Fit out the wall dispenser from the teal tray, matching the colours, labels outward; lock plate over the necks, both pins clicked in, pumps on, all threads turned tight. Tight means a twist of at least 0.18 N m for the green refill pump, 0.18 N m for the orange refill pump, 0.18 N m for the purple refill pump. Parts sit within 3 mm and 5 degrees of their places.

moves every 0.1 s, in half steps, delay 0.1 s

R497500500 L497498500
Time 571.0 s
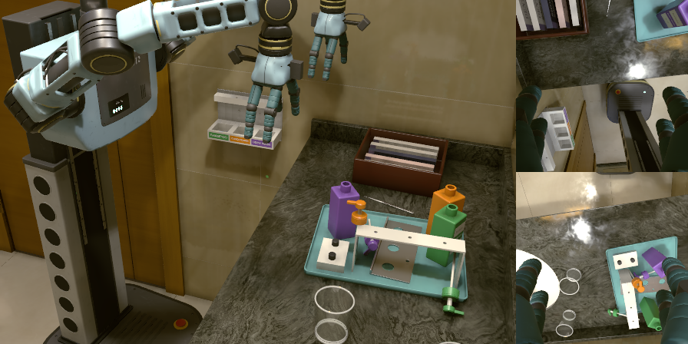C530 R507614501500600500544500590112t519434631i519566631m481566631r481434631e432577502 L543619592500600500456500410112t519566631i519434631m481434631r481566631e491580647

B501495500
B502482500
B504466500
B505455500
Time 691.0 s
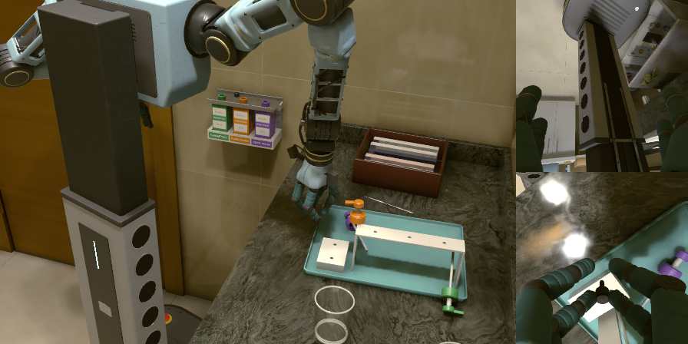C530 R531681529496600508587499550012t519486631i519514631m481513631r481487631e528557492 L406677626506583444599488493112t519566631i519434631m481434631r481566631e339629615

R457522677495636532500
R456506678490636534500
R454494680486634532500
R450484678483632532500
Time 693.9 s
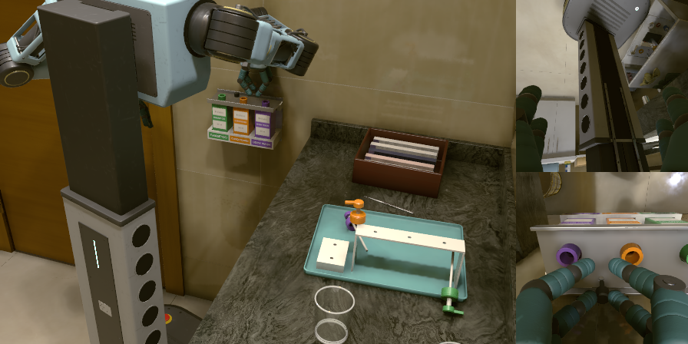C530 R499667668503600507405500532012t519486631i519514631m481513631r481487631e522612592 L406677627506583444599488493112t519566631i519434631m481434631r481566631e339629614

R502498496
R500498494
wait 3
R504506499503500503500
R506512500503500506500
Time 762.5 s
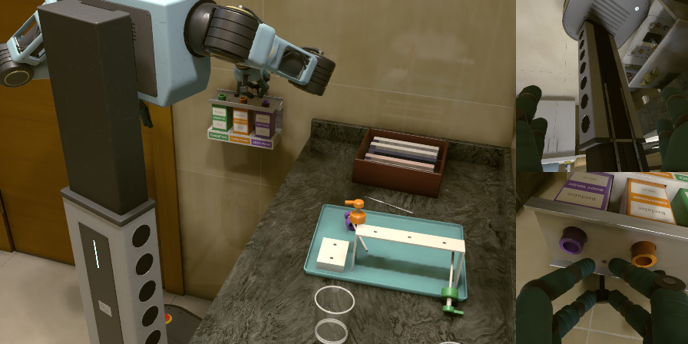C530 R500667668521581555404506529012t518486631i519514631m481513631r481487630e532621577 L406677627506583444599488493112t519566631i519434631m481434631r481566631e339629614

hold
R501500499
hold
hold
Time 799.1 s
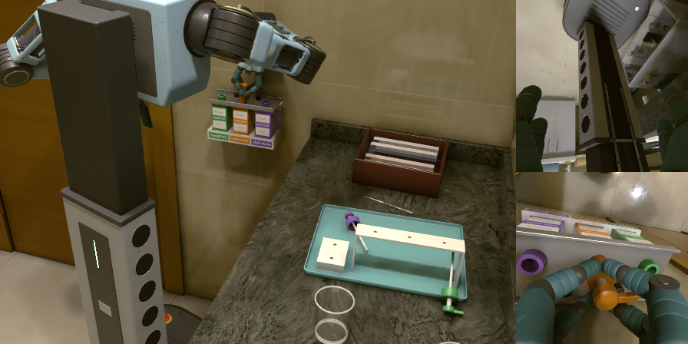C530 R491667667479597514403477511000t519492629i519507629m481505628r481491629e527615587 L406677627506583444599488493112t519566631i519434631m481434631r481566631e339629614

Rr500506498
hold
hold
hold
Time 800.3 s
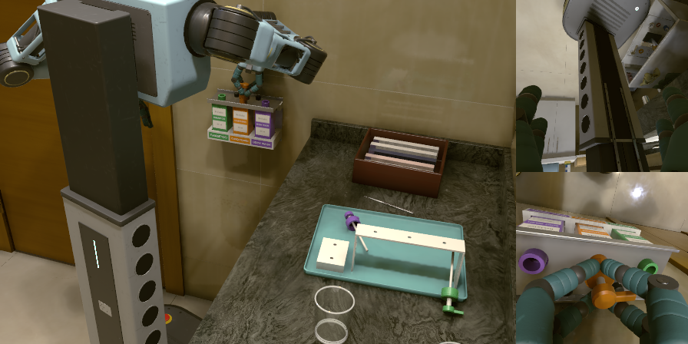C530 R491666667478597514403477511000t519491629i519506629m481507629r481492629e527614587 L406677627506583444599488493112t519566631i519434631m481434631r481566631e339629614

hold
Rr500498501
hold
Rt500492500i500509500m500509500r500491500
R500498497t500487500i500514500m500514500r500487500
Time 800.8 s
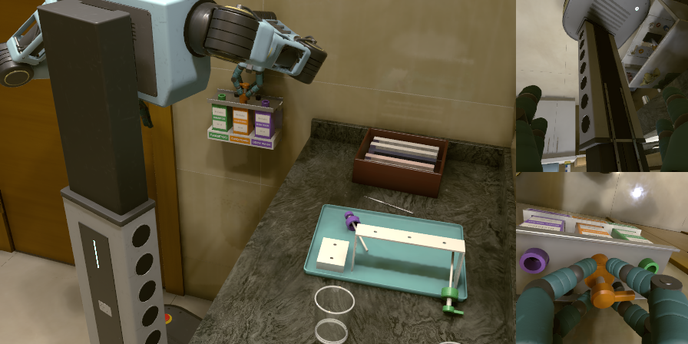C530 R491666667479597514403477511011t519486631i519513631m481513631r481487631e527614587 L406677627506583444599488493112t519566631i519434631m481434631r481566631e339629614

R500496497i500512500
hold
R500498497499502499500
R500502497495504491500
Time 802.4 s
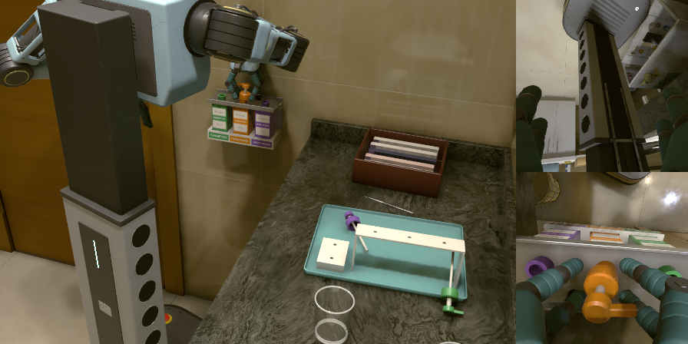C530 R491670668500600500403500524034t519475631i519525631m481525631r481475631e517611595 L406677627506583444599488493112t519566631i519434631m481434631r481566631e339629614

hold
Rt500508500i500493500m500494500r500507500
Rt500512500i500488500m500489500r500511500
Rt500512500i500488500m500489500r500512500
Rt500506500i500495500m500494500r500505500
Rt500503500i500496500m500496500r500504500
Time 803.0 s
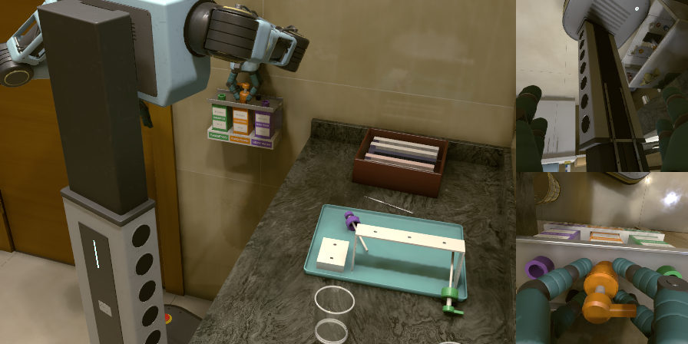C530 R491670668500600500403500524013t519486631i519515631m481516631r481485631e517611596 L406677627506583444599488493112t519566631i519434631m481434631r481566631e339629614

Rt500503499i500495499m500497499r500504499
Rt500508496i500488495m500490496r500511495
Rt500512495i500482492m500483493r500518492
Rm500484493
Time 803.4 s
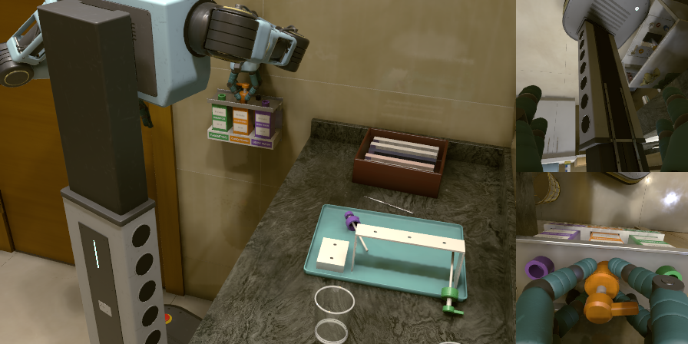C530 R491670668500600500403500524006t519490630i519512631m481513630r481487630e517611596 L406677627506583444599488493112t519566631i519434631m481434631r481566631e339629614

R496496496t500509496i500483492m500484492r500517492
R493494496m500485493r500516493
Rt499508497i500485493m500487494r500514494
Rt499507497m500488495r500513494
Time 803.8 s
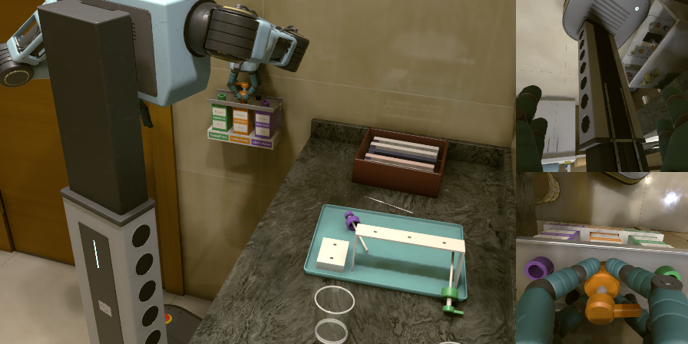C530 R490670667500600500403500524003t519491630i519511630m481511629r481489630e517611596 L406677627506583444599488493112t519566631i519434631m481434631r481566631e339629614

Ri500486494r500513495
Ri500487494m500489495r500512495
R500498497t499506497
Rt499506498i500488495m500490496r500512495
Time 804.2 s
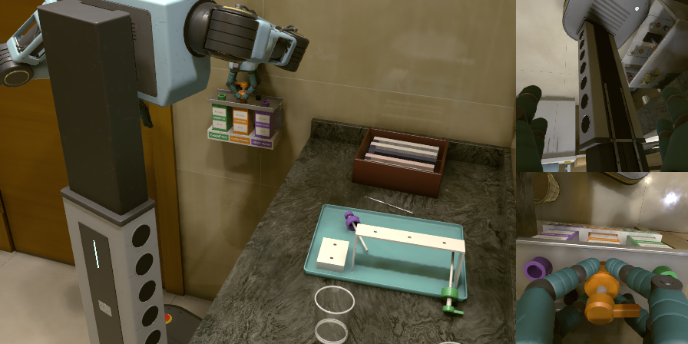C530 R490670667500600500403500524004t519491630i519511630m481511629r481489630e517610596 L406677627506583444599488493112t519566631i519434631m481434631r481566631e339629614

Rr500511495
Rr500512495
hold
R500502497t499506498i500489496m500491497r500510496
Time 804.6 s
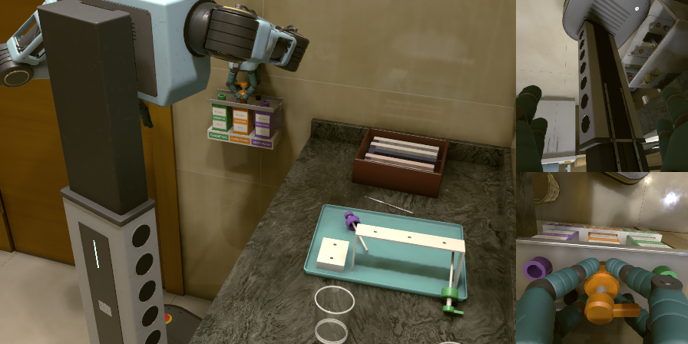C530 R490670667500600500403500524004t519491630i519511630m481512630r481489630e517610596 L406677627506583444599488493112t519566631i519434631m481434631r481566631e339629614

R500506497t499505498i500490496m500492497r500509496
R500510497t499504498i500491496m500493497r500508497
R500512497t499503499i500492497m500494498r500507498
R500512497t499502499i501493497m501495498r501506498
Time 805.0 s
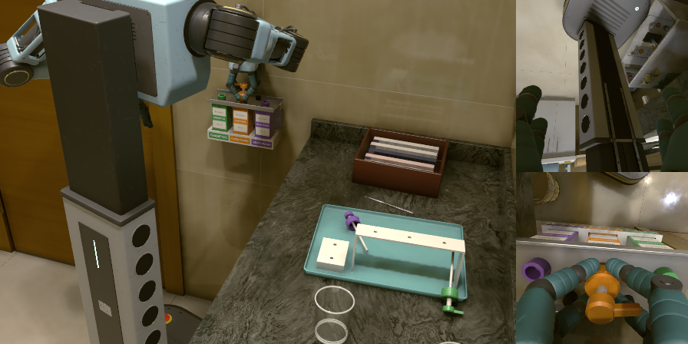C530 R490671667500600500403500524005t519490630i519511631m481512630r481489630e517611596 L406677627506583444599488493112t519566631i519434631m481434631r481566631e339629614

R500510497
Rr501506498
R500498497
hold
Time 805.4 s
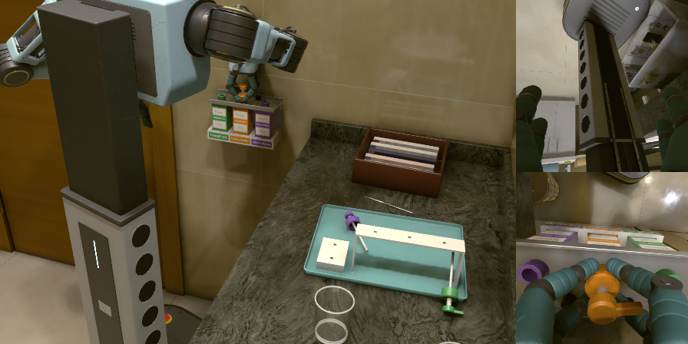C530 R490672667500600500403500524005t519490630i519511631m481512630r481489630e516611596 L406677626506583444599488493112t519566631i519434631m481434631r481566631e339629614

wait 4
Rt500502500i500496499m500497499r500503499
Rt500501500i500499500m500499500r500501500
Rt500498500i500502500m500502500r500498500
Rt500496500i500504500m500504500r500496500
Rt500491500i500508499m500508500r500492500
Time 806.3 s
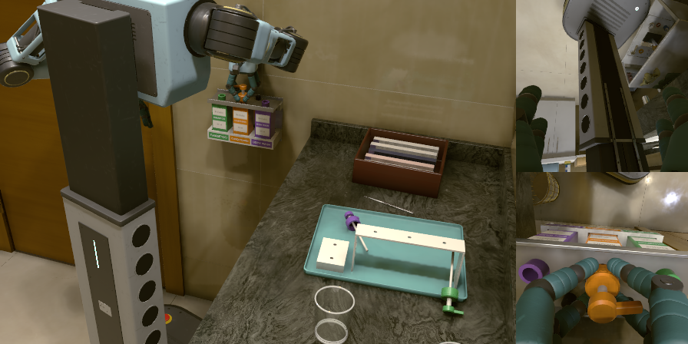C530 R490672667500600500403500524009t519488630i519513631m481514630r481487630e516611596 L406677627506583444599488493112t519566631i519434631m481434631r481566631e339629614

R502500496t499489500i500509499m500510500r500490500
Ri500508500m500507501r500490501
Rt500497500i500503500m500502500r500496500
R501496499m500499501r500500501
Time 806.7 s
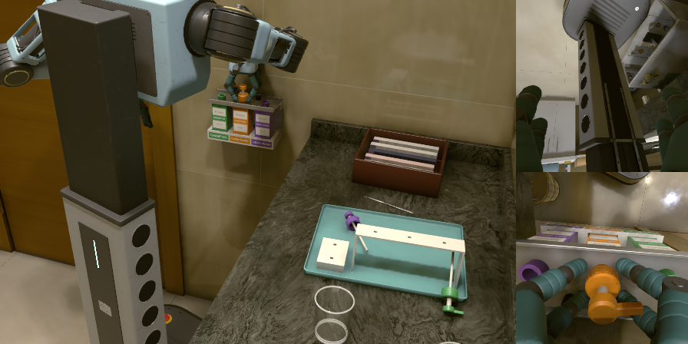C530 R490672667500600500403500524028t519478631i519522631m481522631r481477631e517611596 L406677627506583444599488493112t519566631i519434631m481434631r481566631e339629614

R501492499r500502500
R501488499
hold
hold
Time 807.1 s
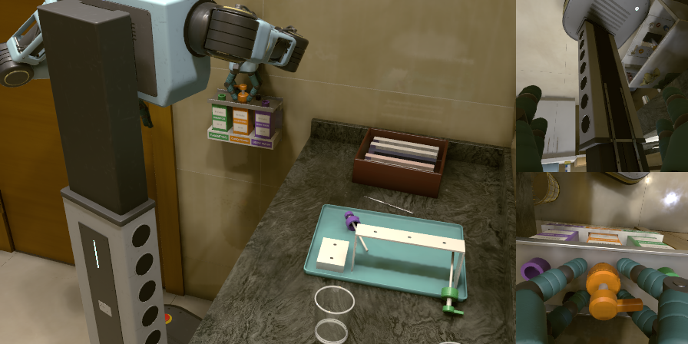C530 R490670668500600500403500524027t519479631i519522631m481521631r481479631e517611596 L406677627506583444599488493112t519566631i519434631m481434631r481566631e339629614

hold
hold
Rt500504500i500496500m500494499r500504500
Rt500509500i500490500r500505500
Rt500504500
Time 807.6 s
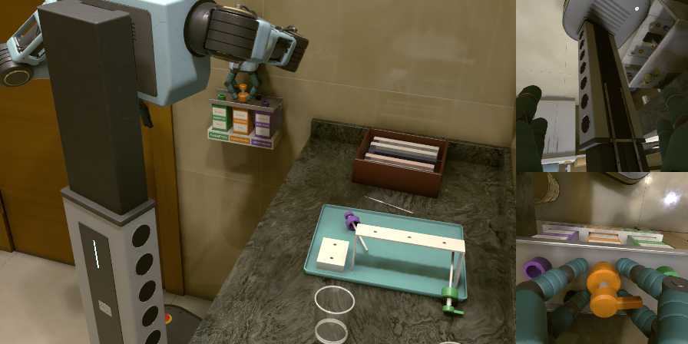C530 R490670668500600500403500524017t519484631i519517631m481517631r481482631e517611596 L406677627506583444599488493112t519566631i519434631m481434631r481566631e339629614

Rt500504500i500496500m500495500r500505500
Rt500503500i500502500r500505500
Rt500501500i500497499m500499500r500502499
Rt500503499i500491497m500494497r500506497
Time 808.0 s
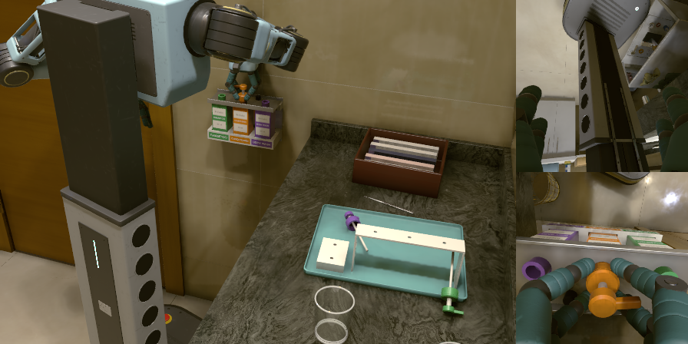C530 R490670668500600500403500524014t519487631i519516631m481514631r481486631e517611596 L406677627506583444599488493112t519566631i519434631m481434631r481566631e339629614

Rt500506497i500484494m500488494r500511495
hold
Rt499507497m500489496r500511496
Ri500489496m500491497
hold
Rt500506498
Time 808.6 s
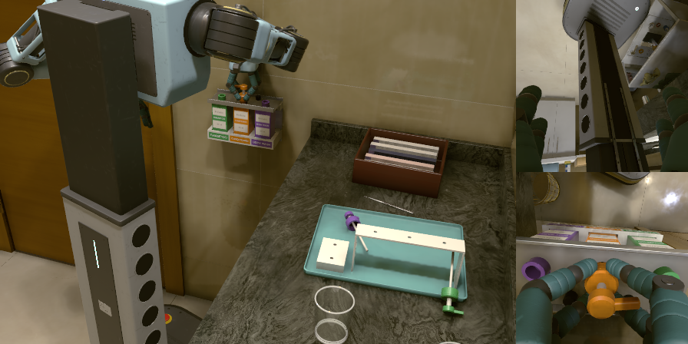C530 R490671668500600500403500524007t519489630i519512630m481511630r481489630e517611596 L406677627506583444599488493112t519566631i519434631m481434631r481566631e339629614

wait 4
R502496496
hold
hold
hold
Ri500488495m500490496r500510496
R499496496
R500496497
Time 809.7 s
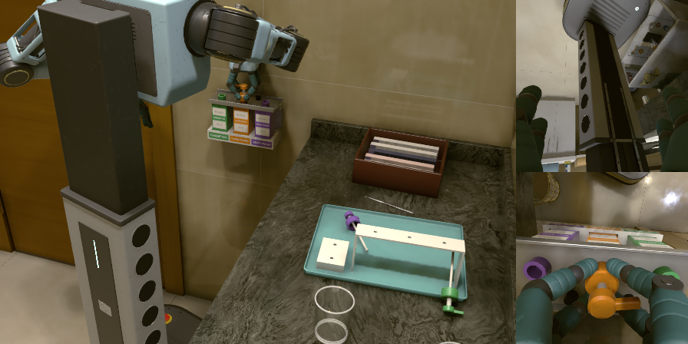C530 R490670667500600500403500524007t519489630i519511630m481511630r481489629e517611596 L406677627506583444599488493112t519566631i519434631m481434631r481566631e339629614

R500494497
hold
R502496496500498500500
R502496496500484500500
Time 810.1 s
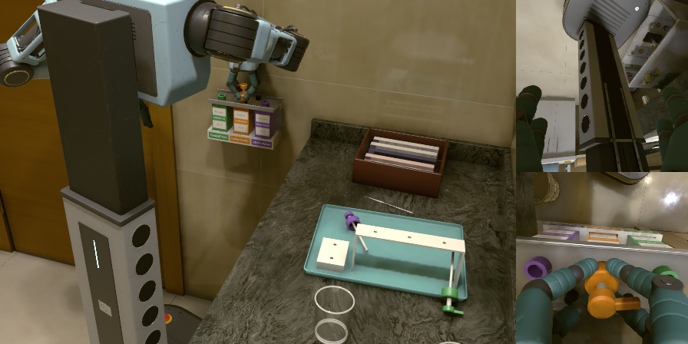C530 R490670667500600500403500523006t519489630i519511630m481511630r481489630e517610596 L406677627506583444599488493112t519566631i519434631m481434631r481566631e339629614

R500498497500464500500
R500498497500432500500
R500498497500402500500
R500498497500380500500t499506498i500487495m500490496r500511495
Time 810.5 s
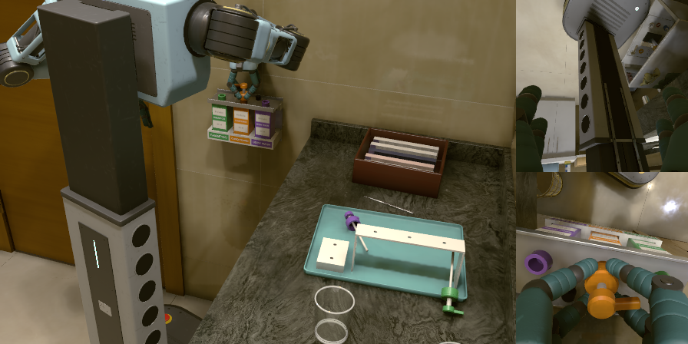C530 R490670667500600500400500495006t519489630i519511630m481511630r481489630e518609596 L406677627506583444599488493112t519566631i519434631m481434631r481566631e339629614

R500498497500370500500t499508497i500485493m500488495r500513494
R502500496500364500500t499509496i500484492m500486494r500515493
R500498497501364499500t500510496i500483492r500516493
R500498497501362499500
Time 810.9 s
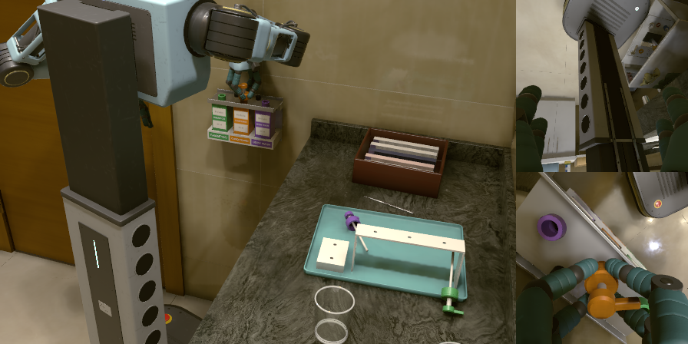C530 R490670667500600500427500432005t519489629i519510630m481510630r481489629e518607596 L406677627506583444599488493112t519566631i519434631m481434631r481566631e339629614

R500498497500362500500
R502498496500362500500
R500498497500370500500
R500498497500404500500
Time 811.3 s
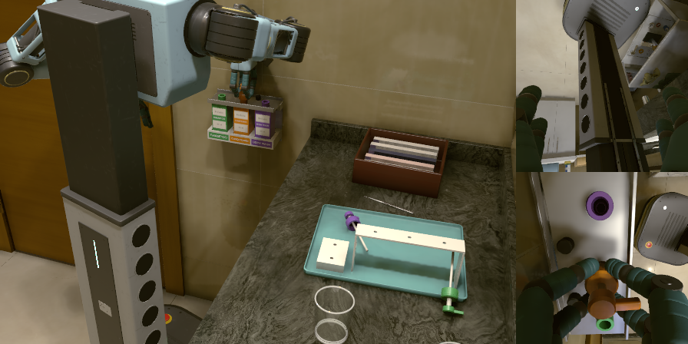C530 R490669667500600500482500402005t520490629i519510630m481510630r481490629e519605597 L406677627506583444599488493112t519566631i519434631m481434631r481566631e339629614

R500498497500442500500
hold
Rt499506498i500486494m500489495r500513494
Rt499504499i500489496m500492497r500510496
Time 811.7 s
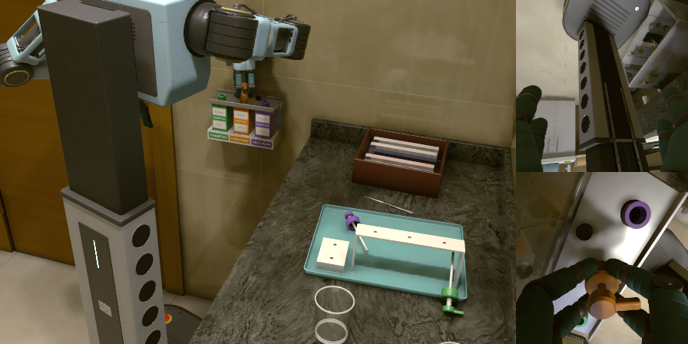C530 R490669667500600500515500401005t520490629i519510630m481510630r481490629e519605597 L406677627506583444599488493112t519566631i519434631m481434631r481566631e339629614

hold
R502500496t499505498i500488495
R502502496500502500500
R500504497500504500500
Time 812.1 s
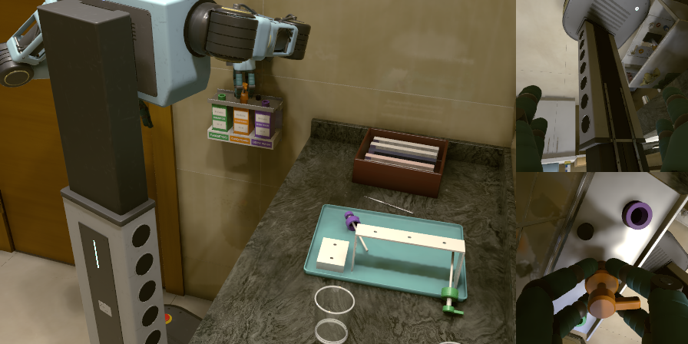C530 R490670667500600500516500401006t519489630i519511630m481511630r481489630e519605597 L406677627506583444599488493112t519566631i519434631m481434631r481566631e339629614

R500506497
R500506497
hold
R500502497500502500500
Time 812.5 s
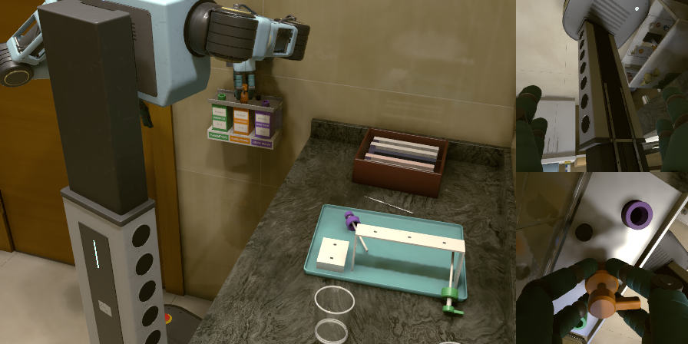C530 R490671667500600499514499401006t519489630i519511630m481511630r481489630e518605597 L406677627506583444599488493112t519566631i519434631m481434631r481566631e339629614

R500500497500512500500
R502500496500528500500
R502500496503566500500
R500500497501602499500
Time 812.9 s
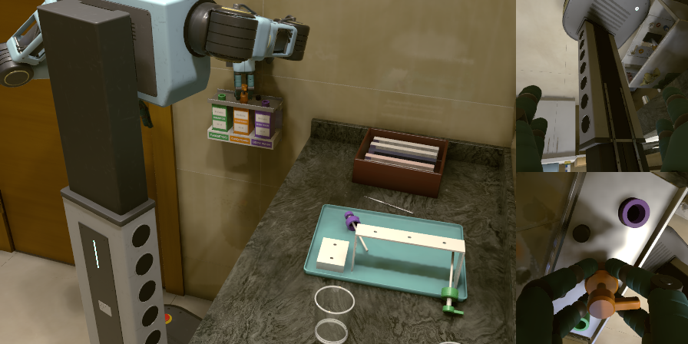C530 R490671667500600500495500400006t519489630i519511630m481511630r481489630e518605597 L406677627506583444599488493112t519566631i519434631m481434631r481566631e339629614

R500500497500630500500
R500500497500644500500t499507497i500487494m500489495r500513494
R502500496500650500500t499509496i500485493m500488494r500514493
R502500496500652500500t500510496i500483492m500486494r500516492e493520496
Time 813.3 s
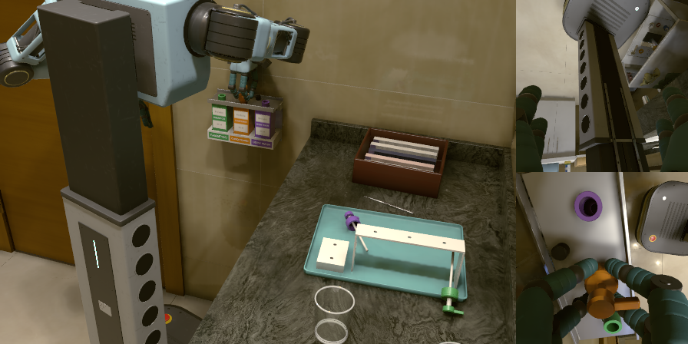C530 R490671667500600500436500423005t519489630i519510630m481510630r481489630e518607597 L406677627506583444599488493112t519566631i519434631m481434631r481566631e339629614

R502500496500652500500
R502500496500652500500m500486494
R502500496501652499500t499509496
R502500496501652499500
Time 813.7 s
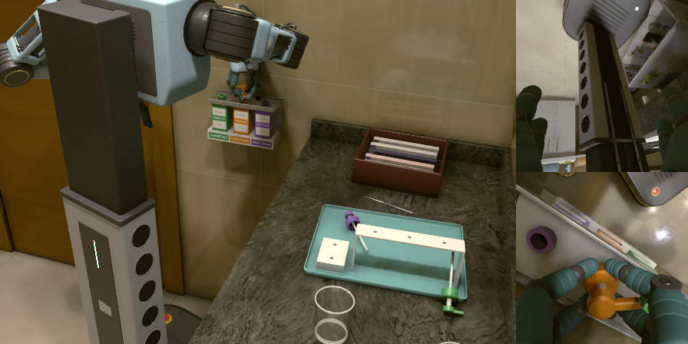C530 R490671667500600500400500493004t519490630i519510630m481510630r481490629e517610596 L406677627506583444599488493112t519566631i519434631m481434631r481566631e339629614

R502500496500652500500
R502500496501646501500
R502500496500608500500
R502500496500564500500
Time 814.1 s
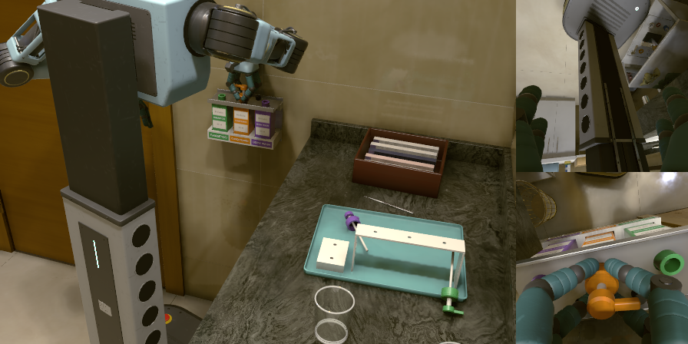C530 R490671667500600500426500567004t519490630i519510630m481510630r481490629e516612595 L406677627506583444599488493112t519566631i519434631m481434631r481566631e339629614

hold
hold
hold
hold
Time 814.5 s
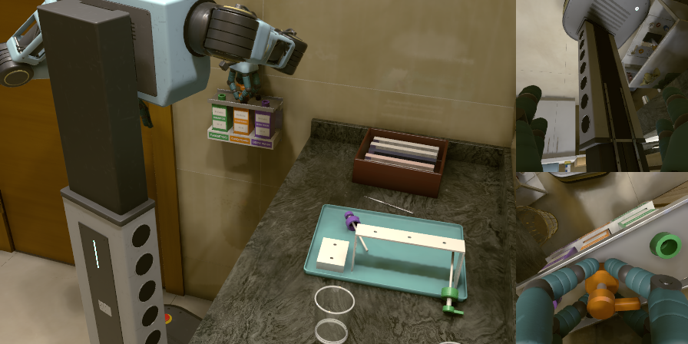C530 R490671667500600500431500573004t519490630i519510630m481510630r481490629e516612595 L406677627506583444599488493112t519566631i519434631m481434631r481566631e339629614

R502496496500498500500t499506497i500488494m500489495r500512495
R502496496500496500500t500502499i500496498m500496498r500504498
R500494494500492500500t500499500i500501500m500501500r500499500
R500496494500488500500t500497500i500503500m500503500r500497500
R500496494500482500500t500495500i500504500m500504500r500495500
